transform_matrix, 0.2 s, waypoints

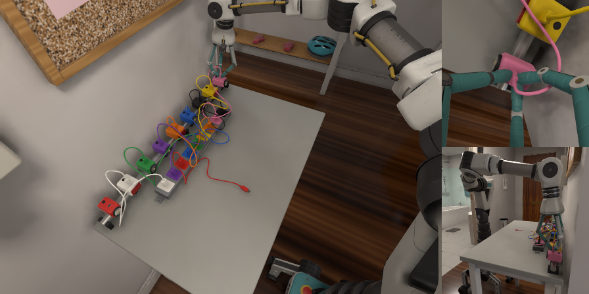R 703 -532 86, 12 3 -99, 99 -7 12, 1, tips 0 -10 197, 3 4 195, -3 4 195. Base. Camera 277 201 681, 32 -53 -79, -88 -47 -4
matrix: 0.062 0.991 0.121 0.703 0.997 -0.066 0.031 -0.532 0.038 0.119 -0.992 0.086; gripper: 0.001; thumb: 0.000 -0.010 0.197; index: 0.003 0.004 0.195; middle: -0.003 0.004 0.195
base: 0.000 0.000 0.000

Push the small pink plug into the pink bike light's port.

matrix: 0.068 0.990 0.122 0.701 0.997 -0.073 0.035 -0.532 0.043 0.119 -0.992 0.072; gripper: 0.064; thumb: 0.000 0.029 0.177; index: -0.038 -0.022 0.167; middle: 0.038 -0.022 0.167
base: 0.000 0.001 0.000
